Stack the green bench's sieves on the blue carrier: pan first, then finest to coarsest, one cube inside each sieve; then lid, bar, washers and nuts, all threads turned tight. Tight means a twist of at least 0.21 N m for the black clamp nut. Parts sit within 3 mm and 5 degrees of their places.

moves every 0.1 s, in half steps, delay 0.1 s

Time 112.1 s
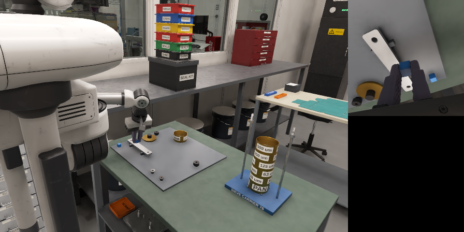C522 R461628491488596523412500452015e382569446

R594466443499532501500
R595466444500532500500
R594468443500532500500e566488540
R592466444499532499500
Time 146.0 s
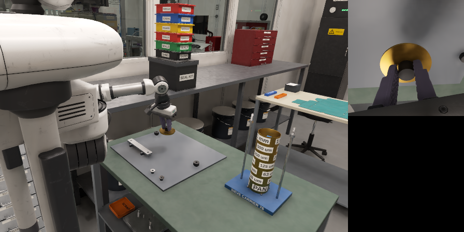C522 R495617503515597522418500557023e402571460

R569452419499508501500
R569454419499506501500
R569452419499506499500
R568454420499508499500e562474514
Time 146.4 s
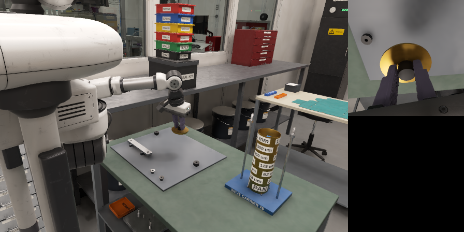C522 R510607486515597521421499561023e412563463

R569452421500508500500e569472513
R569454421500508500500
R569452419500506500500
R569452419500506500500
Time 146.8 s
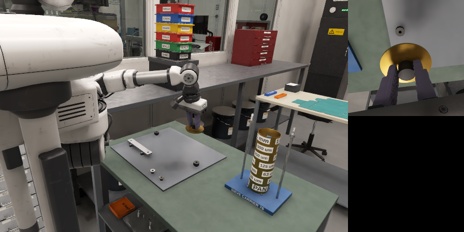C522 R524597470517597520424500565023e426557466

R571452420500508500500
R569454421500508500500
R568452420500506500500
R569452419500506497500
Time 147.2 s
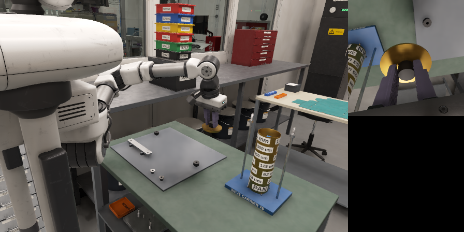C522 R539587453517597519428500569023e444549466

R571454420500508497500
R576462423
R584472429500504500500
R592482441
